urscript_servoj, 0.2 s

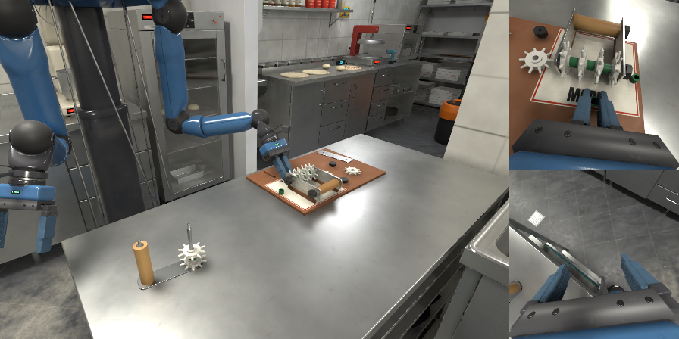R joints 13 -14 133 -18 -92 -149, 397 -361 97, 35 -40 -85, -75 -66 0, 94. L joints 35 -8 110 30 -68 136, 485 377 32, 70 -7 -71, -11 -99 0, 17. Torso joints 723. Base. Camera 1068 -338 509, -65 62 -45, 69 72 1
servoj([0.2321, -0.2405, 2.3139, -0.3143, -1.6015, -2.6066]) # right
rq_move(0) # right
servoj([0.6182, -0.1363, 1.9125, 0.5238, -1.1895, 2.3676]) # left
rq_move(209) # left
set_torso([0.723])
set_base([0.000, 0.000, 0.0000])

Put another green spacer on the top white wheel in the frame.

servoj([0.2324, -0.2400, 2.3138, -0.3138, -1.6025, -2.6070]) # right
servoj([0.6182, -0.1359, 1.9136, 0.5234, -1.1907, 2.3680]) # left
rq_move(223) # left
set_base([0.000, 0.000, -0.0001])
